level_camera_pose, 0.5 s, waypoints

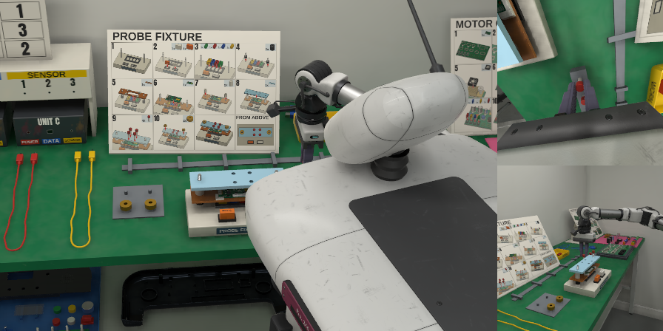R 170 1137 1558, 0 100 0, -12 0 99, 15. Camera 1205, 2 60 80, 100 -3 0
R542784640500600500488500599015

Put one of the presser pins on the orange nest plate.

R540763638500600500488500599011
